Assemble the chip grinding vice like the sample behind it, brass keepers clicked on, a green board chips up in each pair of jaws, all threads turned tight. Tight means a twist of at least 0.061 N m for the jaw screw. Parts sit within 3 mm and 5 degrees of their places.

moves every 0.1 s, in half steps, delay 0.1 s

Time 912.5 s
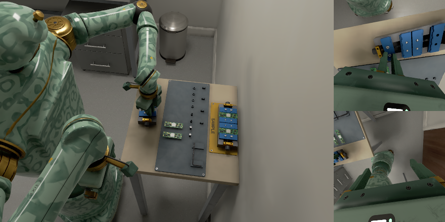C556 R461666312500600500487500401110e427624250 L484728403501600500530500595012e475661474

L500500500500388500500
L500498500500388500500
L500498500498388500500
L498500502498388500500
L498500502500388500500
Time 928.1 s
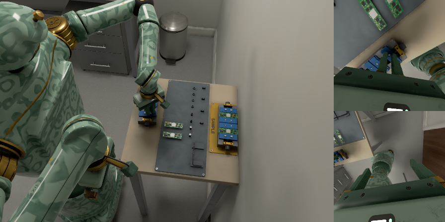C556 R461666312500600500487500401110e427624250 L484728403500600501430500429012e476648471

L500498500500388500500
L498498500500388500500
L500500500500390500500
L498500500500390500500
L498498500498396500500
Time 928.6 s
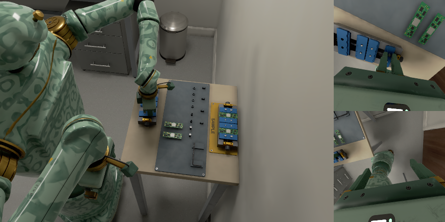C556 R461666312500600500487500401110e427624250 L484728403500600500528500404012e477643468

L500498500498436500500
L500500502500478500500
hold
L498500500500500500500
hold
hold
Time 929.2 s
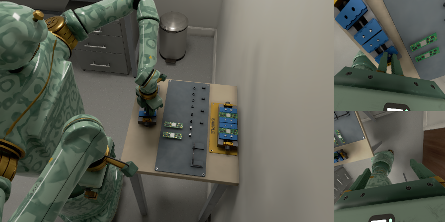C556 R461666312500600500487500401110e427624250 L484728403500600500563500423012e477641468

L500502500
L500504500
L498504500
L498502500500500500488
hold
hold
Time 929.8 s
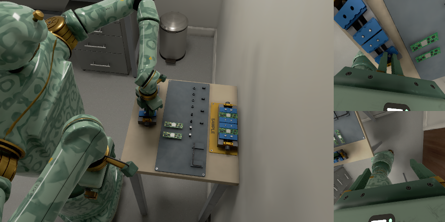C556 R461666312500600500487500401110e427624250 L484729403500600500563500423007e477642468

hold
L500500500500508500500
L500500500500546500500
L500500500500586500500
L500500502500604500500
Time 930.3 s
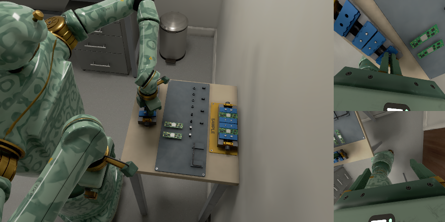C556 R461666312500600500487500401110e427624250 L484729403500600500533500406007e477644468

L500500500500606500500
L500500500500606500500
L500500500500608500500
L500500500500608500500
L500500500500608498500
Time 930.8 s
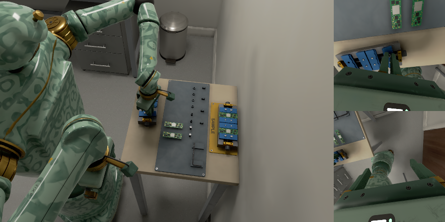C556 R461666312500600500487500401110e427624250 L484729403500600500437500423007e476649470

L500498500500608498500
L500498498502608500500
L500500498502608500500
L500498498500606500500
L500498500498606500500
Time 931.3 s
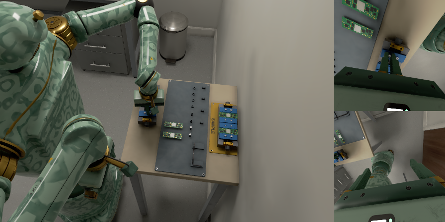C556 R461666312500600500487500401110e427624250 L484729403500600501401500514007e476653471

L498500500498608500500
L498500500500608498500
L498500500500606500500
L498500500500596500500
L498498500500584500500
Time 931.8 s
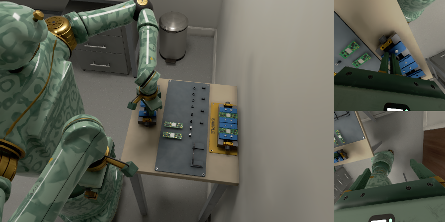C556 R461666312500600500487500401110e427624250 L484729403501600500458500591006e475658473

L500498500500572500500
L500498498500560500500
L500498498500550498500
L500498500500540498500
L500498500500534500500
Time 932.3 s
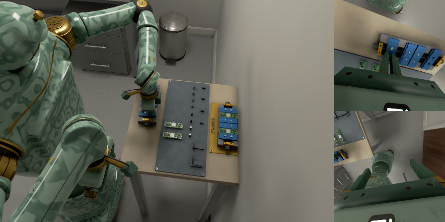C556 R461666312500600500487500401110e427624250 L484729403501600500510499599006e475661474

L500498500500532500500
L500498500500518500500
L500498500500506500500
hold
hold
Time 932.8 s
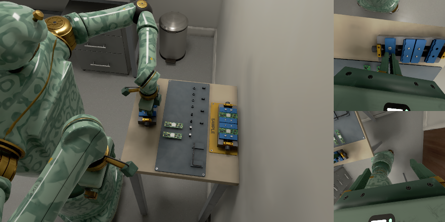C556 R461666312500600500487500401110e427624250 L484729403501600500525500597006e475661474

L500498500500500500510
L500498500500500500506
hold
hold
L498498500
L498492500
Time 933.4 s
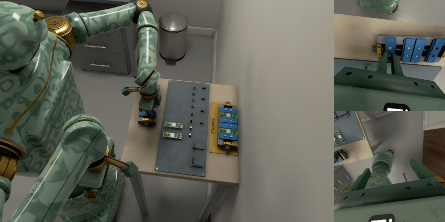C556 R461666312500600500487500401110e427624250 L484729403501600500525500597012e475661474

L507482497
L522470491500502500500
L549470483500506500503
L579482474500514500500
L600492467500520500500
